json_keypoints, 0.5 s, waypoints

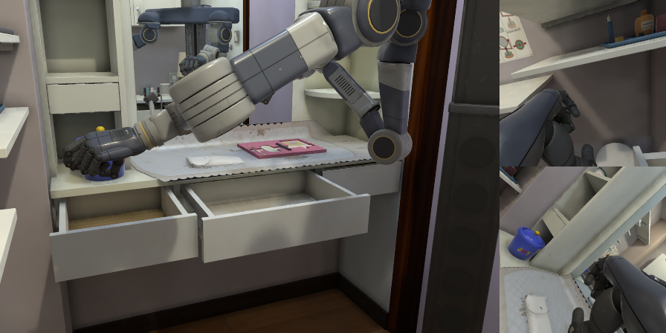R 495 -211 993, 57 -2 -82, 81 19 55, 24, tips 17 20 108, 16 74 110, 6 43 74, -10 41 66, -21 39 60. L 582 351 887, 57 13 -81, -36 -85 -39, 30, tips 16 -16 107, 16 -77 108, 6 -44 74, -10 -40 66, -21 -39 60. Base. Camera -103 959 1143, 44 -86 -27, -89 -46 0
{"right": {"points": [427.4, -209.2, 1091.7, 477.6, -215.3, 980.7, 513.0, -207.1, 1004.9], "thumb": [16.6, 20.2, 108.2], "index": [16.3, 74.5, 110.0], "middle": [6.0, 43.3, 74.2], "ring": [-10.1, 40.6, 66.0], "little": [-21.1, 38.8, 59.9]}, "left": {"points": [513.4, 336.1, 984.7, 573.0, 330.3, 877.8, 590.8, 372.4, 896.9], "thumb": [15.9, -15.9, 107.0], "index": [15.9, -77.4, 108.1], "middle": [6.4, -43.6, 74.2], "ring": [-9.8, -40.0, 66.2], "little": [-21.0, -38.7, 59.9]}, "base": [0.0, 0.0, 0.000]}

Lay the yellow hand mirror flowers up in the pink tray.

{"right": {"points": [392.8, -162.3, 999.7, 427.1, -141.0, 878.8, 494.0, -171.6, 922.8], "thumb": [14.4, -8.3, 124.8], "index": [14.8, 102.5, 125.0], "middle": [5.8, 43.5, 74.0], "ring": [-10.1, 40.7, 65.9], "little": [-20.8, 38.7, 59.9]}, "left": {"points": [513.0, 335.8, 984.4, 572.5, 329.9, 877.3, 590.5, 372.4, 896.7], "thumb": [15.8, -16.5, 107.0], "index": [16.2, -77.6, 108.1], "middle": [6.4, -43.1, 74.0], "ring": [-9.9, -40.1, 65.4], "little": [-20.7, -38.6, 60.0]}, "base": [-0.1, 0.0, 0.000]}
